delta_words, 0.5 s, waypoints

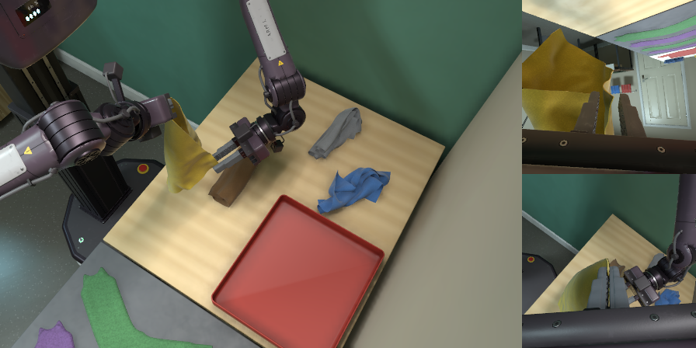R -176 749 567, 26 64 72, 91 -42 4, 2. L -87 965 561, -82 34 -46, 41 -22 -89, 24. Base. Camera 1957, 2 88 48, 100 -2 0

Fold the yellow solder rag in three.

R right 0 tipaway 0 open 1 L left 2 tipaway 0 B500500500
